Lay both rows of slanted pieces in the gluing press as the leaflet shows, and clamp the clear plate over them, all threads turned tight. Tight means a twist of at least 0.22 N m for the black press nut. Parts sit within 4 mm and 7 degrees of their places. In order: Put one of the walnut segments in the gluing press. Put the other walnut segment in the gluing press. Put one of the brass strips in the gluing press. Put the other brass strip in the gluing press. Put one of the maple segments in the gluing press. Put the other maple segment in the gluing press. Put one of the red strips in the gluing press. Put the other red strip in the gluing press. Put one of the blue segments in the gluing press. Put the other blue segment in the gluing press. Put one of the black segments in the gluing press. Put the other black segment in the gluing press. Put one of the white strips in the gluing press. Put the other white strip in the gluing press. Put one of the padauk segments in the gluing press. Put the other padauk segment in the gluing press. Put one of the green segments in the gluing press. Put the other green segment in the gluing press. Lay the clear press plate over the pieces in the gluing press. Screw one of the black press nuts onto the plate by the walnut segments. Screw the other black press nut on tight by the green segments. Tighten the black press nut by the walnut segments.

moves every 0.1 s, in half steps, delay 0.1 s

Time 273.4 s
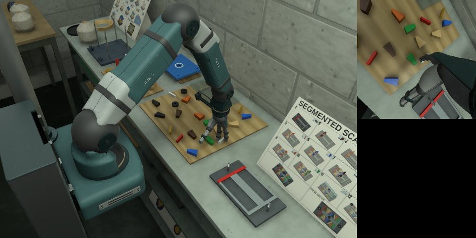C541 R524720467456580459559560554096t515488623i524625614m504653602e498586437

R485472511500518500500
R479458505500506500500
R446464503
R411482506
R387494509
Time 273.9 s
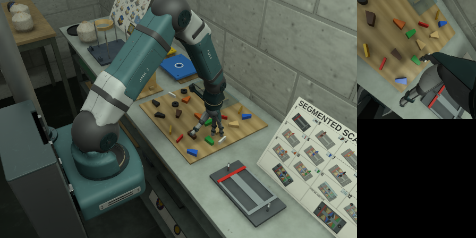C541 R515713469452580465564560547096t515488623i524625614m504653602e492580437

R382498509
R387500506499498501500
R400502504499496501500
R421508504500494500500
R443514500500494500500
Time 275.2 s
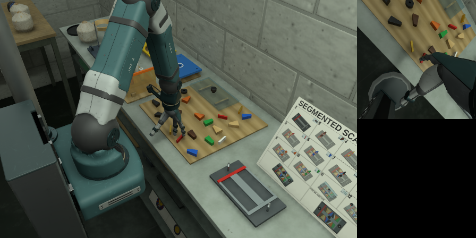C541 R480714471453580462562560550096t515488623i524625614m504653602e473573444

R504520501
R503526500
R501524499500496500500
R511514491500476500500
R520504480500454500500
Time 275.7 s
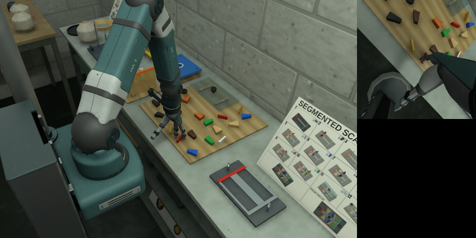C541 R480719471453580461561561551096t515488623i524625614m504653602e475577447

R530500476500440500500
R534500477500434500500
R537500482500430500500
R539500486500430500500
R539500492500436500500
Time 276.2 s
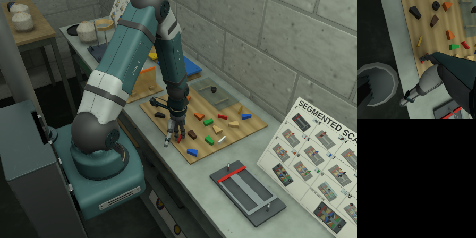C541 R489720465480580443526560575096t515488623i524625614m504653602e479578445

R534498495500446500500
R521498497500466500500
hold
R500500500
hold
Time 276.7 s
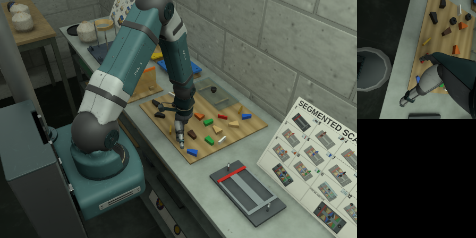C541 R497720464504580440495560580096t515488623i524625614m504653602e482579444

R497500500500504500500
R492498500500514500500
R486492498500524500500
R491472492500524500500
R500456482500522500500
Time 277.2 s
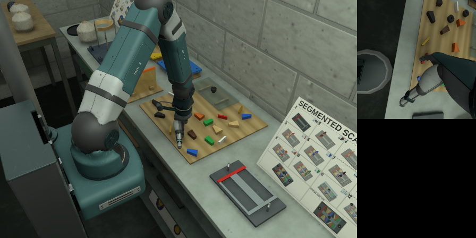C541 R495719464498580440503560580096t515488623i524625614m504653602e481578444

R510466458500542500500
R515486435500562500500
R516504440500558500500
R514514454499542501500
R507512477499524501500
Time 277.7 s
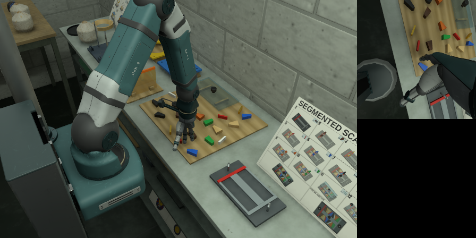C541 R497713452474580446535560572096t515488623i524625614m504653602e483571434

R503504494
hold
hold
hold
hold
hold
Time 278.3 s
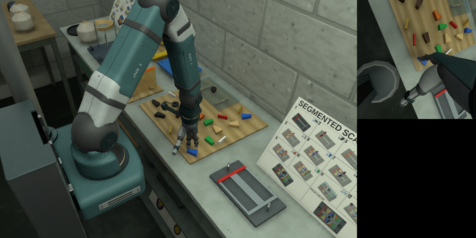C541 R497714449468580449542561568096t515488623i524625614m504653602e485572433

Ri498491506
hold
Ri499491505
hold
Ri500499501
hold
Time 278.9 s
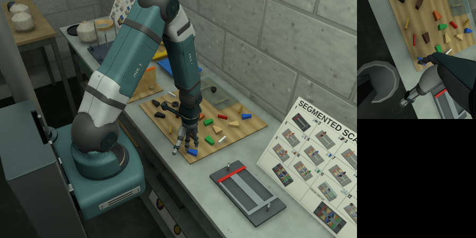C541 R497714449468580449542560568096t515488623i522612622m504653602e485572433

hold
hold
hold
R501508499500498500500
R500518497500496500500
R501524499
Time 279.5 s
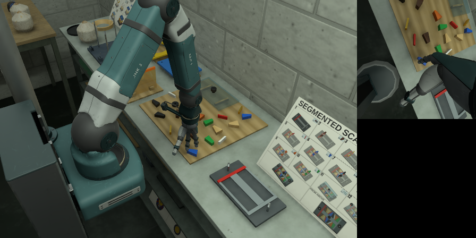C541 R497715449468580448541561568096t515488623i522615620m504653602e486573434

R500524500500502500500
R491514508500522500500
R483506517500546500500
R479500524501560499500
R482500527501564499500
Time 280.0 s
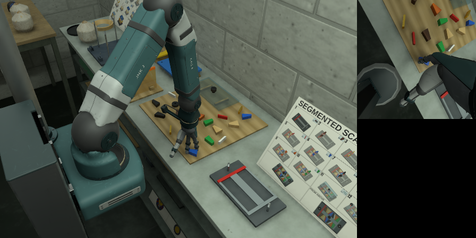C541 R495720451461579454552561560096t515488623i522615620m504653602e487576437

R486500531500568500500
R491500535500570500500
R494500537500572500500
R498500538500574500500
R504500538500576500500
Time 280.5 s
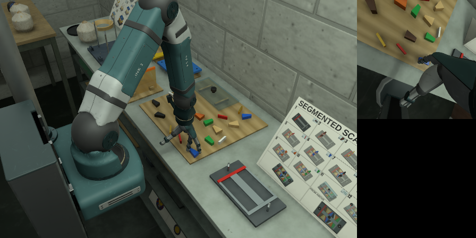C541 R491720461441580487578560517096t515488623i522615620m504653602e484576439

R511500536500576500500
R515500535500574500500
R517500532500572500500
R521500527501570499500
R523500523500566500500
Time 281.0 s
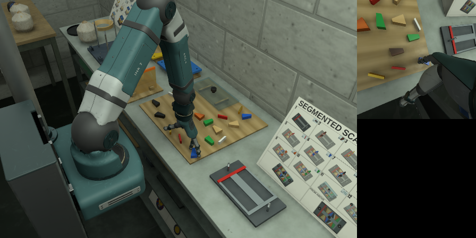C541 R494720473446580527571560463096t515488623i522615620m504653602e483577442

R525500520500562500500
R524500516500554500500
R515500508500532500500
R506498503500512500500
hold
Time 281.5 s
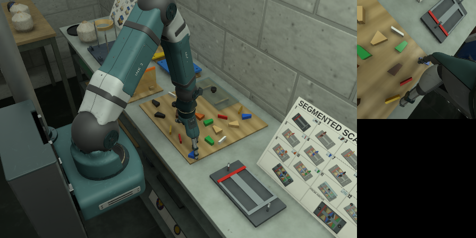C541 R501720478467580550544560433096t515488623i522615620m504653602e483579443

R500500500
R499500499500498500500
R494498495500488500500
R491492495500478500500
R502474504500488500500
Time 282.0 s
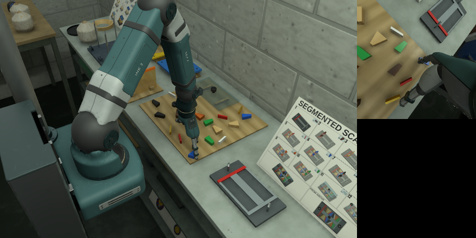C541 R500720478465580549546560434096t515488623i522615620m504653602e483578442

R518458519500510500500
R548466540500536500500
R571486558500558500500
R587498565500572500500
R593502561500576500500
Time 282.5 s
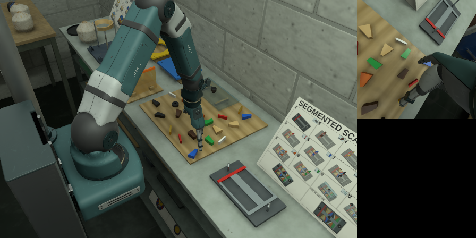C541 R509713486475580555532560427096t515488623i522615620m504653602e483577441

R581508551501564499500
R562512539501546499500
R537510522501526499500
hold
hold
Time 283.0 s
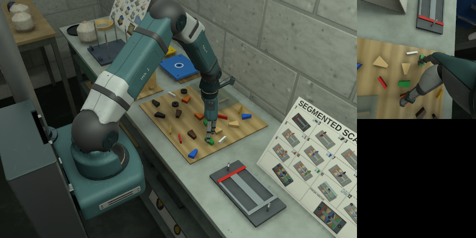C541 R529715498505580560493560420096t515488623i522615620m504653602e490587446

R499498499
hold
hold
hold
R499510501
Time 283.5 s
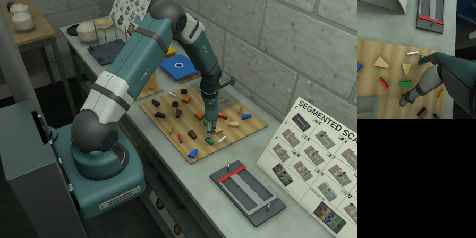C541 R529715498505580560493560420096t515488623i522615620m504653602e490587446

R499520501
R497524500
R496522499500496500500
R487514499500478500500
R477506501500460500500
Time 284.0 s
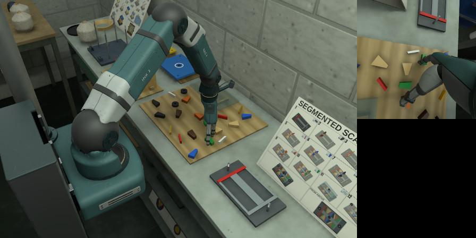C541 R529719498505580560494560420096t515488623i522615620m504653602e491590447

R470500500500448500500
R467498498500442500500
R467500492500438500500
R467500489500436500500
R466500483500434500500
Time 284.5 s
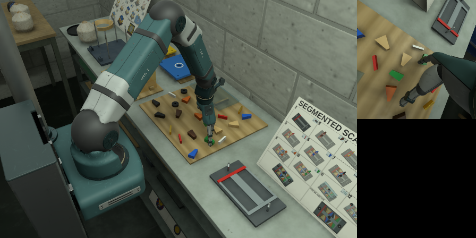C541 R520720497476580555531560427096t515488623i522615620m504653602e489588448

R468500479500432500500
R470498476500432500500
R473498473499430501500
R477500469500430500500
R481500464500430500500
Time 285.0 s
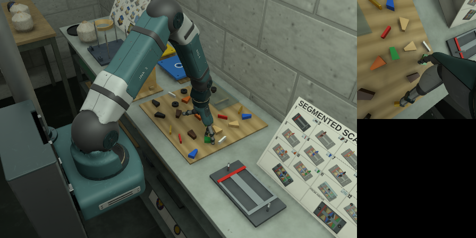C541 R510720491448580530569560460096t515488623i522615620m504653602e488585446

R488500462500430500500
R492500464500432500500
R495500463499434501500
R501500463499436501500
R505500464500438500500
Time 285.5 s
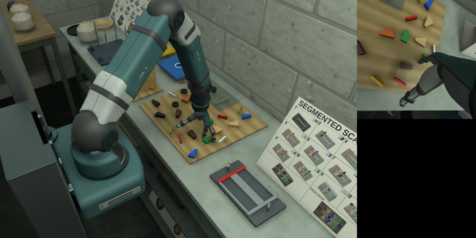C541 R507720480440580493579560510096t515488623i522615620m504653602e488583443

R508500467500440500500
R511500470500444500500
R511500475500450500500
R508498485500470500500
hold
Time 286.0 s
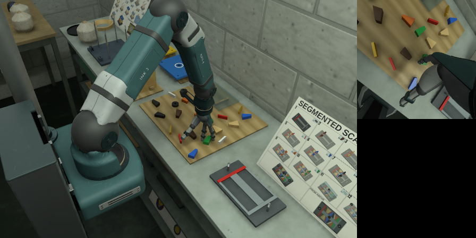C541 R509720470453580463563560549096t515488623i522615620m504653602e491583441

R500500500500498500500
hold
hold
R497498506500514500500
R493492510500526500500
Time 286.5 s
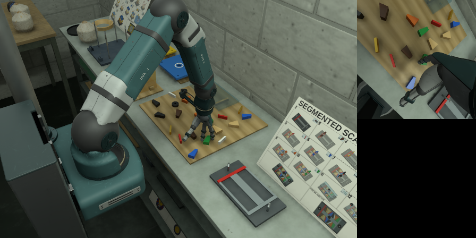C541 R510720469455580461561560552096t515488623i522615620m504653602e491583441

R495474509
R503460505500500500500
R517468508499478501500
R532484512499462501500
R543496517500448500500
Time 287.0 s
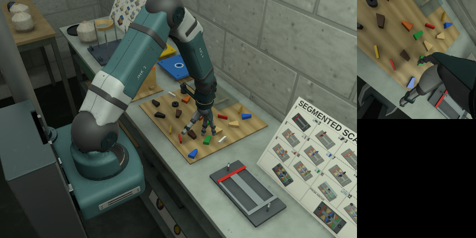C541 R510713472453580463563560549096t515488623i522615620m504653602e489579439

R551498518500438500500
R552498517500438500500
R549502520500444500500
R542510522500454500500
R535512521500464500500
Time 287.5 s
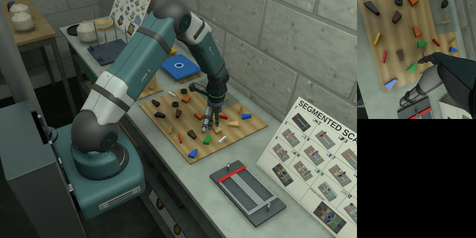C541 R524713476478580444529561574096t515488623i522615620m504653602e493585441

R521508513501480499500
hold
R500500500
hold
hold
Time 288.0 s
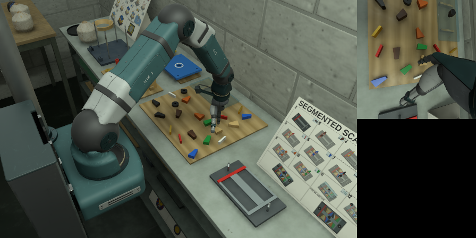C541 R530715479488580441516560578096t515488623i522615620m504653602e495589443

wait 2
R500508500
R500518500
R500524500
R501524499500496500500
R511514497500476500500
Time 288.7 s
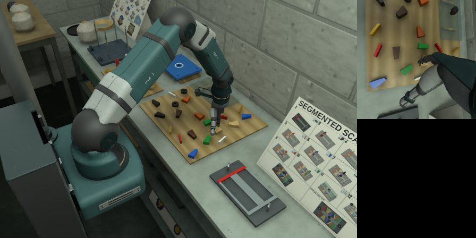C541 R530718479488580441516560578096t515488623i522615620m504653602e496591444

R524504494500456500500
R532500494500442500500
R537500495500436500500
R541500499500434500500
R541500502500432500500
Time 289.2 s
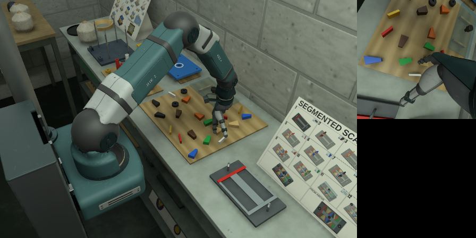C541 R538720478516580442479560577096t515488623i522615620m504653602e498595444

R543500509500428500500
R542500516500426500500
R538500521500424500500
R535500526500424500500
R531500531500424500500
